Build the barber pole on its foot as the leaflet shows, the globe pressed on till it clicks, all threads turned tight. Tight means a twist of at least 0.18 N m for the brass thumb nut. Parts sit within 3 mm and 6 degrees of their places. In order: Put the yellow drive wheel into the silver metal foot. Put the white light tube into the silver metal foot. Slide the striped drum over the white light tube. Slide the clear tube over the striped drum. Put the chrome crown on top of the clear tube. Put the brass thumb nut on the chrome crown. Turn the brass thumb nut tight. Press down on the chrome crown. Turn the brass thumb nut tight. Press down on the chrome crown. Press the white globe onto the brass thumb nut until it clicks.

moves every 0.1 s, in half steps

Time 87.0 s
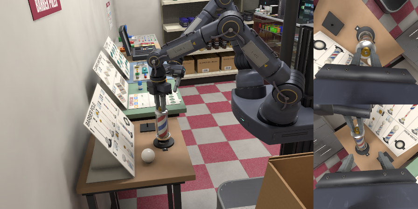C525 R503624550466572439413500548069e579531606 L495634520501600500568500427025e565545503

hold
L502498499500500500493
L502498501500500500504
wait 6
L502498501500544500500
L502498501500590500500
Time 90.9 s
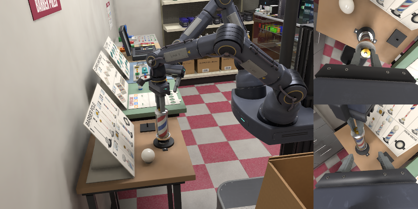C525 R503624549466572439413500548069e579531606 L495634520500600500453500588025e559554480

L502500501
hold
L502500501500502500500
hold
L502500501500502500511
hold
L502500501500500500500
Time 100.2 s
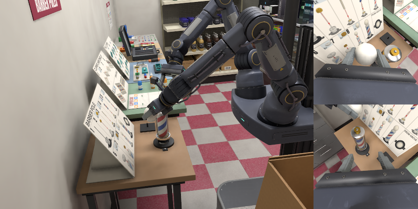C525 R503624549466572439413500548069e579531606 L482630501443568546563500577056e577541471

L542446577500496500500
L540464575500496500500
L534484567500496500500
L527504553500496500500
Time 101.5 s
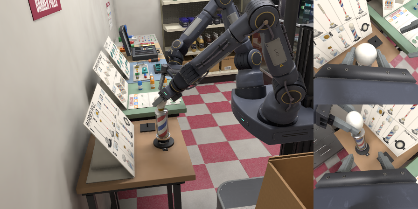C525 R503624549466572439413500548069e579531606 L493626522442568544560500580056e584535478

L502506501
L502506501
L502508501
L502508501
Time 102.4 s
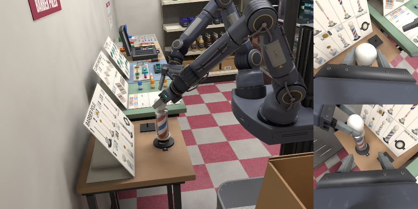C525 R503624549466572439413500548069e579531606 L492628522442568544560500580056e582536476

L502508501
L502508499
L502512499
R502500501 L502518499
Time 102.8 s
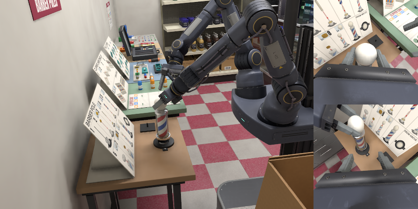C525 R503624549466572439413500548069e579531606 L492629522441568544560500580056e581537475

L502522499
L502526499
L502526501
hold
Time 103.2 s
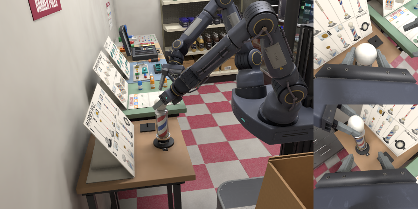C525 R503624549466572439413500548069e578531606 L492629522440567545560500580056e580538473

hold
L502520499
L502512499
L502504499
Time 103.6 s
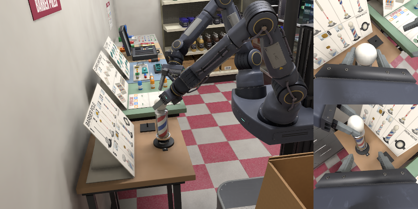C525 R503624549466572439413500548069e579531606 L492629522441567544560500580056e581537474

L504496501
hold
L502494501
hold
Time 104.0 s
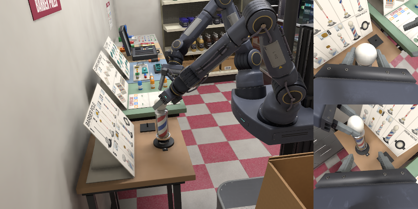C525 R503624549466572439413500548069e579531606 L492629522442568544560500580056e581536476

hold
L502498501
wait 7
L502498501500500500516
hold
hold
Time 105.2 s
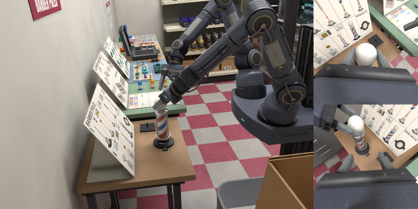C525 R503624549466572439413500548069e579531606 L492629522442569544560500580057e581536476

hold
hold
L510490494
L525474484500498500504
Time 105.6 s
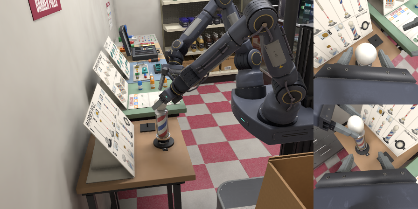C525 R503624549466572439413500548069e579531606 L493629522442569544560500580072e582536476

L535458476
L541452470500500500500
L543452464
L547450457500500500505
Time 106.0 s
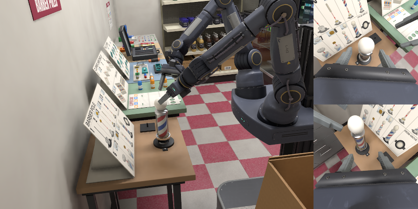C525 R503624549466572439412500548069e579531606 L502618514441568543560500580081e595530476

L549446449
L548446444
L543452447
L533464461
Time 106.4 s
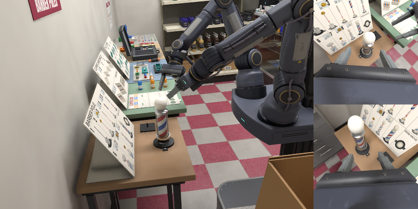C525 R503624549466572439412500548069e579531606 L511607503441568543559500580081e612527472

L521480477
hold
L502498499
hold
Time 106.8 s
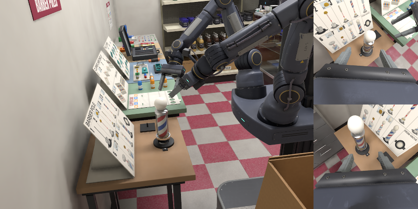C525 R503624549466572439413500548069e579531606 L513606501441568543560500580081e616527470

hold
hold
hold
hold
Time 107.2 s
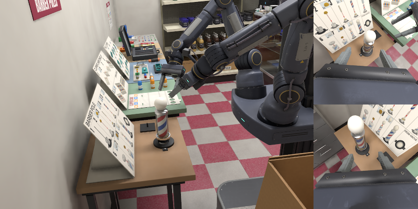C525 R503624549466572439413500548069e579531606 L513606501441568543560500580081e616527470

hold
hold
hold
hold
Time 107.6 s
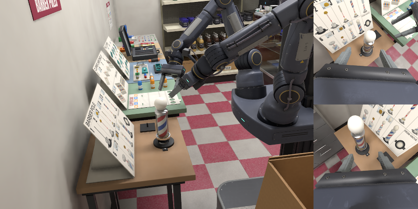C525 R503624549466572439413500548069e579531606 L513606501441568543560500580081e616527470

done
